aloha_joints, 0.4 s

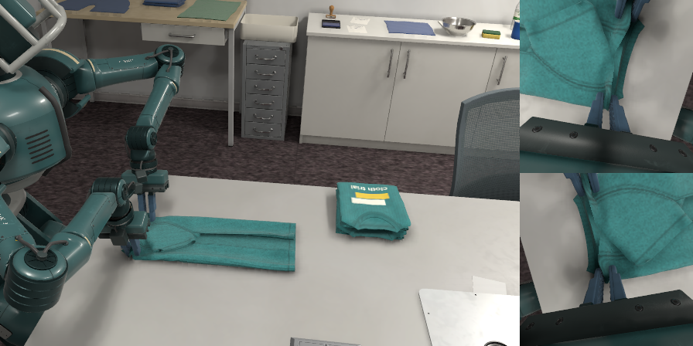R joints 74 42 -95 132 -114 70 0, 311 -67 748, 6 27 -96, 100 1 7, 11. L joints 93 39 -115 133 -112 57 8, 311 73 747, 8 -25 -96, -100 0 -8, 12. Torso joints 268. Base. Camera 674 -1024 1559, -6 86 -51, 100 9 3
[1.624, 0.678, -2.013, 2.314, -1.947, 0.999, 0.142, 0.11, 1.285, 0.738, -1.659, 2.300, -1.987, 1.230, 0.007, 0.10, 0.268, 0.000, 0.000, 0.000]

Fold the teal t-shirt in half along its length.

[1.621, 0.675, -2.015, 2.308, -1.975, 1.002, 0.146, 0.07, 1.285, 0.734, -1.661, 2.290, -2.000, 1.231, 0.001, 0.07, 0.268, 0.000, 0.000, 0.000]
